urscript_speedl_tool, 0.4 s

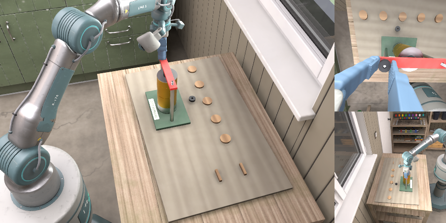R -20 925 1065, 0 100 -6, 0 -6 -100, 27. Base. Camera 1182, 0 77 64, 100 0 0

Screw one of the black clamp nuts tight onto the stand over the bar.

speedl(in_tool([-0.024, -0.011, 0.000, 0.01, -0.13, 2.12]), a=5)
rq_move(208)
set_base([0.000, 0.000, 0.000])
